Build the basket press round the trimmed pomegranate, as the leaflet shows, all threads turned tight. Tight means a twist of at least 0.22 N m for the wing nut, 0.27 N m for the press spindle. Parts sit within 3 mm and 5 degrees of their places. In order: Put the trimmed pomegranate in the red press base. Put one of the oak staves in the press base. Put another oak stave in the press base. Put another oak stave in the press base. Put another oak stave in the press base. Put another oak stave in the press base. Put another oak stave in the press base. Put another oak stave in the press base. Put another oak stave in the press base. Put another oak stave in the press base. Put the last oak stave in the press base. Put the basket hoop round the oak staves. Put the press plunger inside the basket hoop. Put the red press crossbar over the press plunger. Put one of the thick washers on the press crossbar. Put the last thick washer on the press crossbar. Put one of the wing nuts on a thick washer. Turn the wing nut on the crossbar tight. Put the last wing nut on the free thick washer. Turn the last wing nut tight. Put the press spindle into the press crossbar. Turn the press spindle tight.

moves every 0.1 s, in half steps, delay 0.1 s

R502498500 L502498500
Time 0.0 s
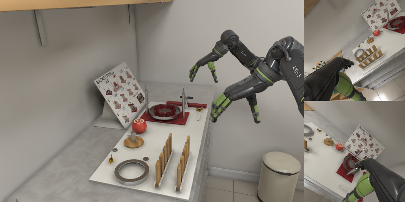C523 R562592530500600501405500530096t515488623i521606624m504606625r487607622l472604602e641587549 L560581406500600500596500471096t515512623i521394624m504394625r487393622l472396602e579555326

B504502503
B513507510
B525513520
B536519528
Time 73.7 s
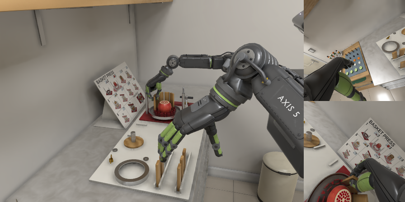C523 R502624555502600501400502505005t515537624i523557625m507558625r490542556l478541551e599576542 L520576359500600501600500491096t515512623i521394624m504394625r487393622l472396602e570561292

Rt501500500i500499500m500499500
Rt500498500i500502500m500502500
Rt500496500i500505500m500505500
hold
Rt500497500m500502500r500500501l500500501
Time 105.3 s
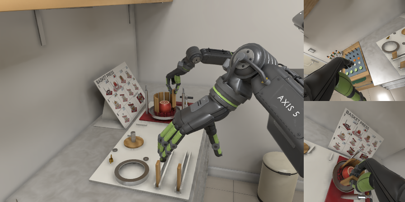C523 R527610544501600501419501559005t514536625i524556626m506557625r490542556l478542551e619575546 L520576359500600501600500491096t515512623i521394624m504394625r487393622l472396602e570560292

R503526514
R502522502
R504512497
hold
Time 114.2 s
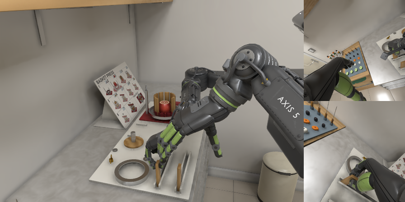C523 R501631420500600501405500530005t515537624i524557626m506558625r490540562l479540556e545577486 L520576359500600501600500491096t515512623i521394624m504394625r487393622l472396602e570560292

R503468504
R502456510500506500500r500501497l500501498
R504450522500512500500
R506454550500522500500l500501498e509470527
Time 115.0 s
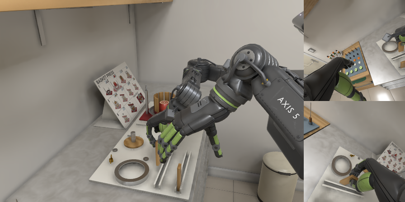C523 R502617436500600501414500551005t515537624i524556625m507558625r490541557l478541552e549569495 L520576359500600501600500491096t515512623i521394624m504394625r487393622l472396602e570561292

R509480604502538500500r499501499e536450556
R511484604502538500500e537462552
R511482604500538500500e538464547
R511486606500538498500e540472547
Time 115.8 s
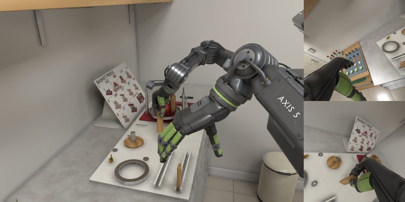C523 R506610481500600500455500589005t515537624i524556625m507558625r490542556l478542551e565555518 L520576359500600501600500491096t515512623i521394624m504394625r487393622l472396602e570560291

R511490606500538500500e536486529
R511490606502538500500e532494526
R509492606502538500500e527504525
R509494604500538500500e525506522
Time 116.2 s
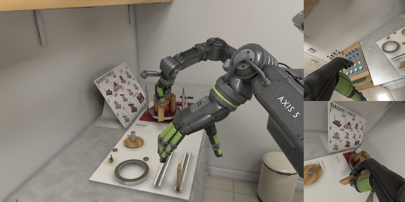C523 R508608504501600500483500598005t515537624i524556625m507558625r490542556l478542551e573554525 L520576359500600501600500491096t515512623i521394624m504394625r487393622l472396602e570560291

R509496604500538500500
R510500602502536500500
R511502594502534500500t503518493r500501500
R508508580500528500500
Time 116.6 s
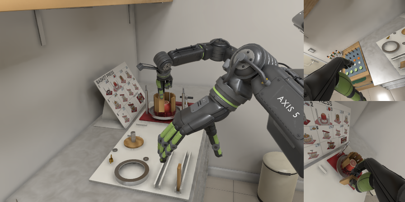C523 R510608527501600500511500599005t515537624i524556625m507558625r490542556l478542551e578556529 L520576359500600501600500491096t515512623i521394624m504394625r487393622l472396602e570560292

R507512564500524500500
R505518544502518502500
R503522526502514502500
R502524512
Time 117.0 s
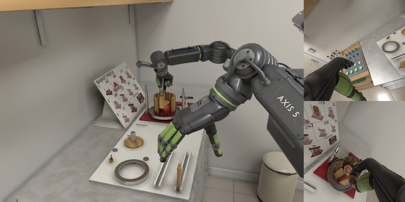C523 R512611541501600499529500596005t515537624i524557625m507558625r490543556l478542551e579559531 L520576359500600501600500491096t515512623i521394624m504394625r487393622l472396602e570560292

R503520504e496504499
R504512499e498498498
hold
hold
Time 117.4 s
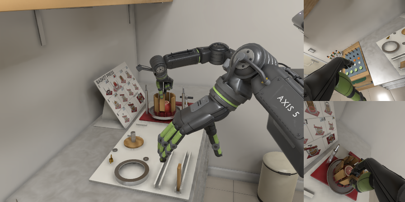C523 R512616543501600500532500595005t515537624i524557625m507558625r490543556l478542551e579560531 L520576359500600501600500491096t515512623i521394624m504394625r487393622l472396602e570560291

hold
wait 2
R501498496
hold
hold
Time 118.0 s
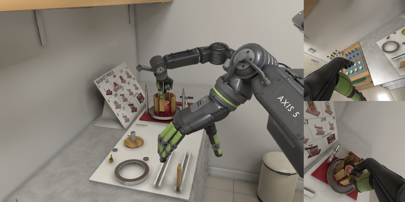C523 R512616543501600500532500595005t515537624i524557625m507558625r490543556l478542551e578560531 L520576359500600501600500491096t515512623i521394624m504394625r487393622l472396602e570560291

hold
R502498498502504498500
R499498496503506495500
R499500496
R502504498
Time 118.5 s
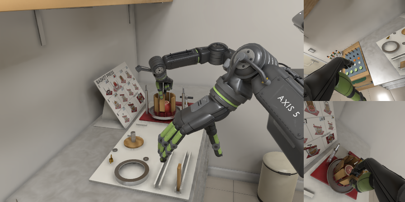C523 R511616543503600501534498594005t515537624i524557625m507558625r490543556l478542551e577560529 L520576359500600501600500491096t515512623i521394624m504394625r487393622l472396602e570560291

R502510500
R502516502
R502518500
R502520500
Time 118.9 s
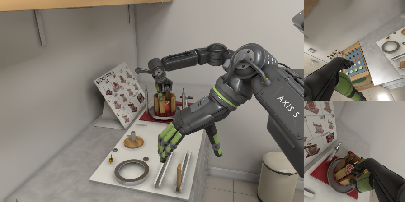C523 R511619542503600501535498594005t515537624i524557625m507558625r490543556l478542551e576561529 L520576359500600501600500491096t515512623i521394624m504394625r487393622l472396602e570560291

R502520500
R504518499
hold
R502500500
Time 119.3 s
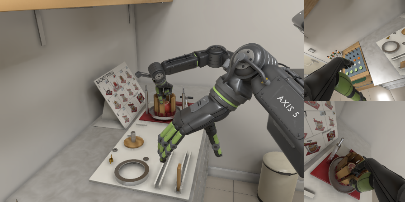C523 R511623542503600501535498594005t515537624i524557625m507558625r490543556l478542551e576563530 L520576359500600501600500491096t515512623i521394624m504394625r487393622l472396602e570560291

hold
hold
Rt503513496i498493498m499494497
Rt501505499i499498499m500498499
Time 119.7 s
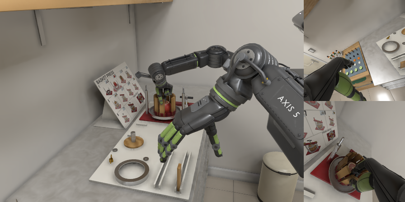C523 R511624543503600501535498594005t515537624i524557625m507558625r490543556l478542551e576563530 L520576359500600501600500491096t515512623i521394624m504394625r487393622l472396602e570560291

Rt500499500i500501500m500501500
Rt500497500i500503500m500503500
Rt500496500i500504500m500504500
hold
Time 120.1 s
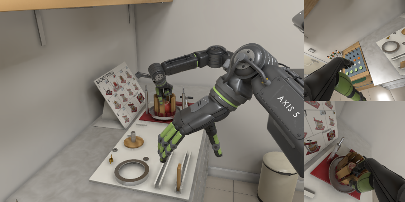C523 R511624542503600501535498594010t515535625i524559625m507560625r490543556l478542551e576563530 L520576359500600501600500491096t515512623i521394624m504394625r487393622l472396602e570560291

Rt500497500r500499502l500499502
Ri500501500r500497504l500499503
R502494500m499500500r500498506l501497504
R502482500r500499504l501499505
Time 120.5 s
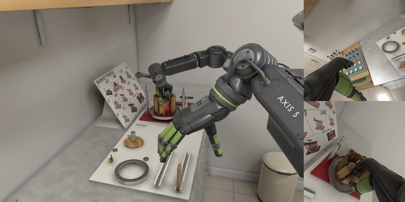C523 R511624543503600501535498594016t515531625i524562625m507562625r490540559l478541553e576563530 L520576359500600501600500491096t515512623i521394624m504394625r487393622l472396602e570560291

R502468498t500497500i500503500m499503500
R503458495500498500500m500503500r500500502l500500503
R503454485500492500500r500500502
R504458458500482500500r500500502l500500502
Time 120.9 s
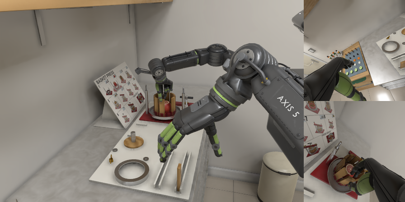C523 R511617542503600501533498594021t515529625i524565625m506565625r490540563l478539558e576562530 L520576359500600501600500491096t515512623i521394624m504394625r487393622l472396602e570560291

R508468427500474500500r500500502e508476498
R509478404500466502500r500500502l501500501e501480496
R509486394500464500500e496484493
R511492392498462500500e487486486
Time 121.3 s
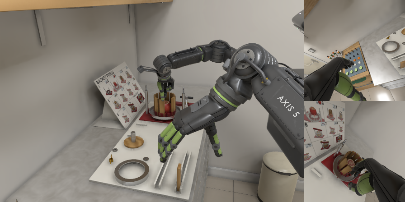C523 R512611525502600502512498599022t515529625i524565625m506565625r490540566l479539560e578557530 L520576359500600501600500491096t515512623i521394624m504394625r487393622l472396602e570560292

R509496390498462500500e484478481
R509498392498462500500e478470472
R511498392500462500500e473474467
R511500392500462500500e471482467
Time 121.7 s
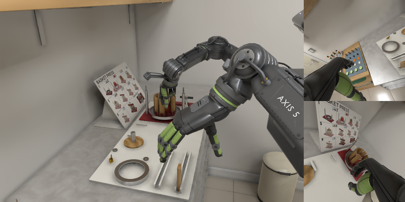C523 R514611502501600502484498599022t515529625i524565625m506565625r490540566l479539560e575552526 L520576359500600501600500491096t515512623i521394624m504394625r487393622l472396602e570560292

R511502390498462498500
R509504392498462498500
R509506394498462500500
R509506394498464500500e464490452
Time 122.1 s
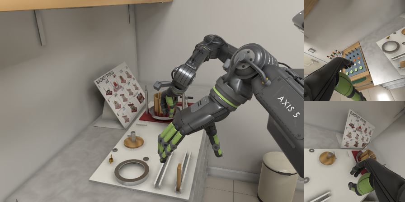C523 R515612478501600503456498590022t515529625i524565625m506565625r490540566l479539560e568549518 L520576359500600501600500491096t515512623i521394624m504394625r487393622l472396602e570560292

R509506392498462500500e462490444
R509508392498462500500e462496440
R511510394498462500500e464500440
R509510394498462500500e465502438
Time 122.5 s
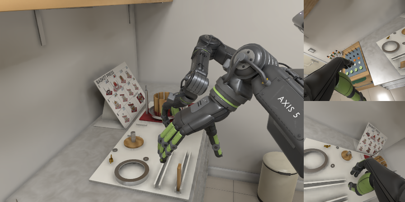C523 R516614454500600502433498574022t515529625i524565625m506565625r490540566l479539560e559548506 L520576359500600501600500491096t515512623i521394624m504394625r487393622l472396602e570560292

R509512394498462500500e467506435
R510514396498462498500e471508434
R510518398498462498500
R509522402498464500500
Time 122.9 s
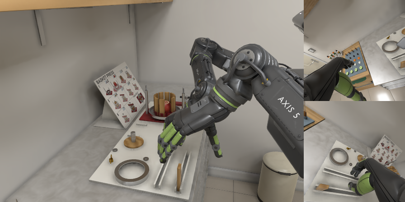C523 R518617430500600502415499552022t515529625i524565625m506565625r490540566l479539560e552549491 L520576359500600501600500491096t515512623i521394624m504394625r487393622l472396602e570560292

R507528415498468500500
R505528444498476500500
R504522471498484500500
R504512491
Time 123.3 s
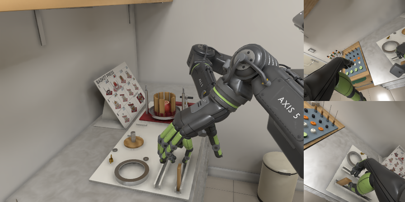C523 R519623414500600501406500533022t515529625i524565625m506565625r490540566l479539560e548553480 L520576359500600501600500491096t515512623i521394624m504394625r487393622l472396602e570560292

hold
hold
R502498502
hold
hold
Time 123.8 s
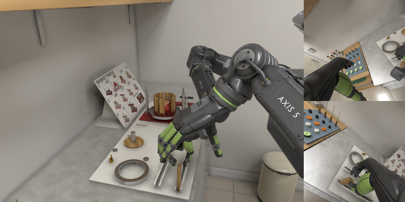C523 R519624413500600501405500531022t515529625i524565625m506565625r490540566l479539560e547554479 L520576359500600501600500491096t515512623i521394624m504394625r487393622l472396602e570560292

R501498504
R501498506
hold
hold
hold
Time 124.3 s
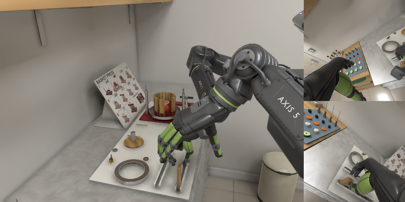C523 R519624414500600501405500531022t515529625i524565625m506565625r490540566l479539560e547554479 L520576359500600501600500491096t515512623i521394624m504394625r487393622l472396602e570560292

R502512502
R502526502500498502500t500506500i500495500m500495500
R502532502
R503528504500498500500t500506500i500495500m500495500
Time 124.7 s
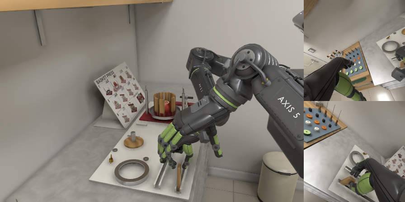C523 R519628414500600501405499530016t515531625i524562626m506563625r490540566l479539560e547556479 L520576359500600501600500491096t515512623i521394624m504394625r487393622l472396602e570560292

R501516504t500505500i499495500m500495500
Rt500505500i500495500m500495500
R502498502t500501500i500494500m500495500
Rt500505498i499498499m500498499
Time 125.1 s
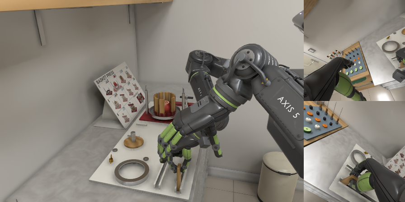C523 R518631414500600501405500530007t515535625i524557626m507558626r490540566l479539560e546558479 L520576359500600501600500491096t515512623i521394624m504394625r487393622l472396602e570560292

Rt501513495i498496497m499497497r500501498l500500498
Rt502520493i498494497m499494496r500500497
Ri499492497r500500497l501500497
Rt502516494m500492497r500500497
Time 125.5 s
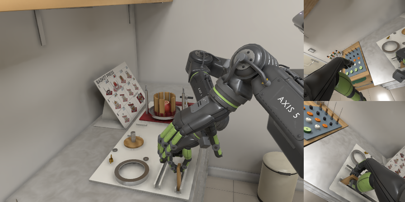C523 R519631414500600501405500530005t515538624i523558625m506558625r490540564l479539558e546558479 L520576359500600501600500491096t515512623i521394624m504394625r487393622l472396602e570560292

R502494502r500500497l501500498
R502482502i498491497r500500497l500500498
R503468504m499492496r500500497l500500498
R502456512498504500500
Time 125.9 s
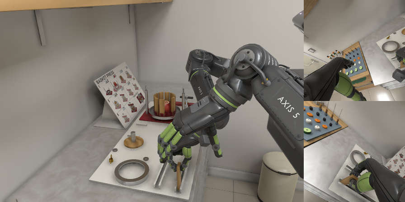C523 R518629414500600501405499530005t515537624i524557625m507558625r490540560l479539555e546558479 L520576359500600501600500491096t515512623i521394624m504394625r487393622l472396602e570560292

R503450526500508500500r500501497l500501498
R501452555500514500500
R501460586500518500500
R502468604500522500500r500501499l500501498e532480577
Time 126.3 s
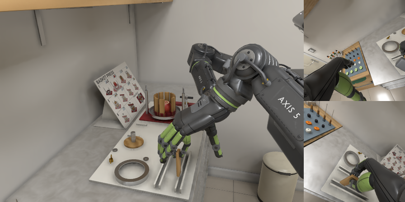C523 R519619422500600501407499537005t515537624i524557625m506557625r490541557l479540553e549553485 L520576359500600501600500491096t515512623i521394624m504394625r487393622l472396602e570560292

R503474609500524500500e538482578
R502478610502524500500e540492580
R501480608502522500500r499501499l500501500e544496577
R503482607502522500500e550498576
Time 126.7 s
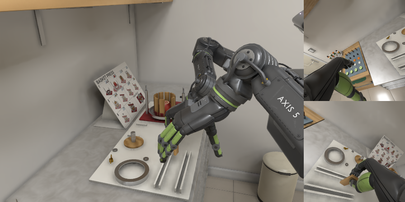C523 R519614446500600501415499553005t515537624i524557625m506557625r490542557l478541551e557550503 L520576359500600501600500491096t515512623i521394624m504394625r487393622l472396602e570560292

R502484610500524500500e553504571
R502486610500524500500e557508570
R502486612500522500500e560508564
R502486610502522500500
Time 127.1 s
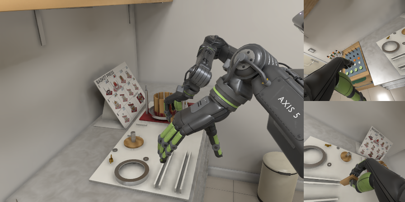C523 R519611469500600501425500566005t515537624i524557625m506557625r490542556l478542551e569550519 L520576359500600501600500491096t515512623i521394624m504394625r487393622l472396602e570560291

R502488610502524500500
R502488610500524500500
R502490610500524500500
R502492610502522500500e551514533
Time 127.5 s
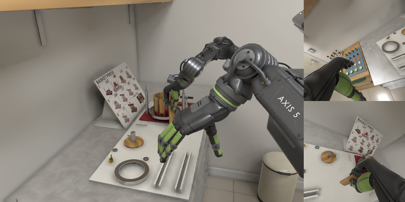C523 R519609493501600500438500578005t515537624i524557625m506557625r490542556l478542551e582554531 L520576359500600501600500491096t515512623i521394624m504394625r487393622l472396602e570560291

R502494610502522500500e548512527
R501494608502524500500
R501496606500524500500
R500500604500522502500
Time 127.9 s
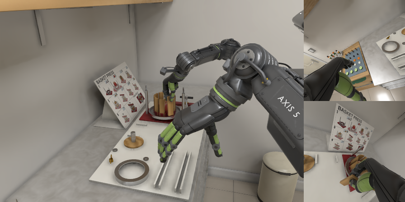C523 R520608517502600500453500588005t515537624i524557625m506557625r490542556l478542551e593558538 L520576359500600501600500491096t515512623i521394624m504394625r487393622l472396602e570560291

R501504598502520502500
R502506581502518500500
R500510563500514500500e511504504
R501516545502510502500
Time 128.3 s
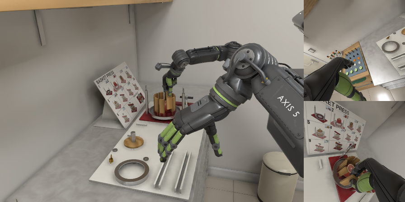C523 R520610537502600500466501594005t515537624i524557625m506557625r490542556l478542551e599562541 L520576359500600501600500491096t515512623i521394624m504394625r487393622l472396602e570560292

R502522528502508502500
R503524514
R503522504500502500500
hold
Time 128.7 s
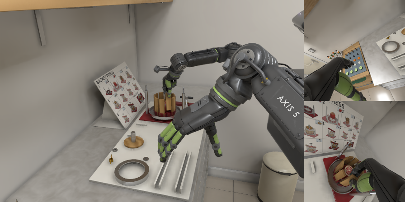C523 R520615543501600501470500596005t515537624i524557625m506557625r490542556l478542551e600563542 L520576359500600501600500491096t515512623i521394624m504394625r487393622l472396602e570561292

R502502498
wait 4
R502496498
R501496496
hold
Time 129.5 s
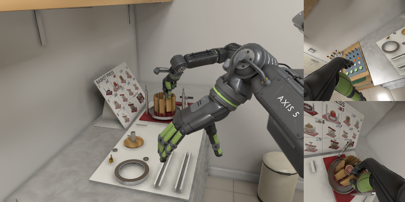C523 R520616543502600501471500596005t515537624i524557625m506557625r490542556l478542551e600564542 L520576359500600501600500491096t515512623i521394624m504394625r487393622l472396602e570561292

hold
hold
R504498499505496503500
R504498499507492505500
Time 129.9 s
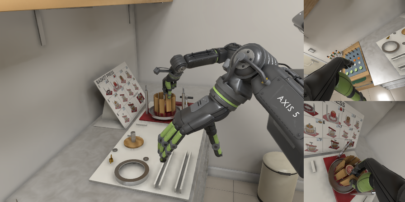C523 R519616543501600501470499595005t515537624i524557625m506557625r490542556l478542551e599564542 L520576359500600501600500491096t515512623i521394624m504394625r487393622l472396602e570561292

R504500499
R502504500
R502510498
R502516498t501516494i498491496m500493497r500501500
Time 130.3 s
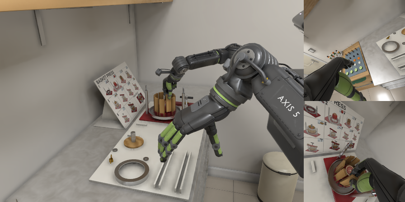C523 R520617543500600504467496594005t515537624i524557625m506557625r490542556l478542551e601565542 L520576359500600501600500491096t515512623i521394624m504394625r487393622l472396602e570561292

R502520498
R504520499
R504518499
R502516500
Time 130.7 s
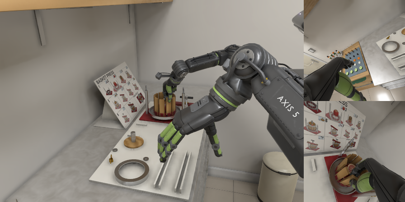C523 R520622543500600504467496594005t515537624i523557625m507557625r490543556l478542551e601566542 L520576359500600501600500491096t515512623i521394624m504394625r487393622l472396602e570561292

R502510498
hold
hold
hold
Rt500508498i499496499m500496499
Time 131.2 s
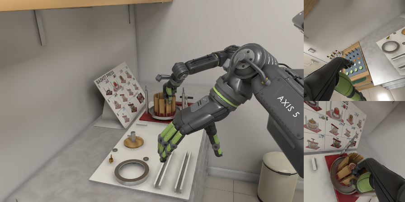C523 R520624543500600504467496594005t515537624i523557625m507557625r490543556l478542551e600566542 L520576359500600501600500491096t515512623i521394624m504394625r487393622l472396602e570561292

Rt499500500i500499500m500499500
Rt500498500i500502500m500502500
Rt500496500i500504500m500504500
hold
Ri500502500r500499501l500500501
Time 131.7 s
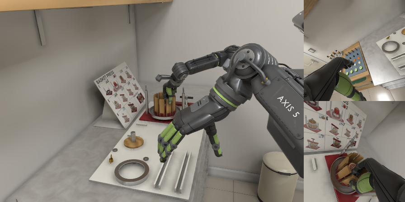C523 R520624543500600504467496594012t515534624i523560625m507560625r490543556l478542551e600566542 L520576359500600501600500491096t515512623i521394624m504394625r487393622l472396602e570561292

Rt500498500r500498503l501498503
Ri500501500r500499503l501497504
R502488500r500499506l500499504
R502474500m499501500r500499505l500500503
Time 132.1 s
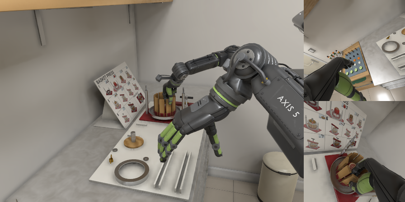C523 R520624543500600504467496594015t514531624i523562625m507562625r490541560l478540555e600566542 L520576359500600501600500491096t515512623i521394624m504394625r487393622l472396602e570561292

R500462498t501492500i500508500m499509500r500500503l500500503
R498454492r500500502e497480496
R488458472498498500500t500494500m500506500r500500502
R472470442496498499500l501500501
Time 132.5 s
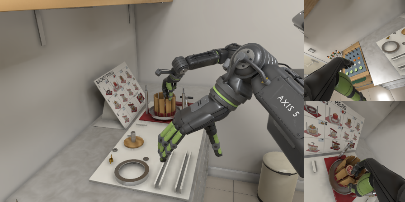C523 R519616542499600504467496594030t515525624i523569625m506570625r490541564l478540558e601564542 L520576359500600501600500491096t515512623i521394624m504394625r487393622l472396602e570560292

R460488420495496497500t500499500l501500501
R451502408495496497500
R450510402495496497500l500499501e422482456
R450514402494496499500e423486452
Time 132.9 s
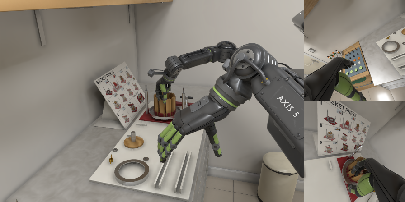C523 R509614524501600500465501593032t515524624i523570625m506570626r490541565l479540559e588560536 L520576359500600501600500491096t515512623i521394624m504394625r487393622l472396602e570560292

R452518403494496499500e424494448
R453518405493496497500e427498443
R451520406493496497500e428500437
R451522406494496499500
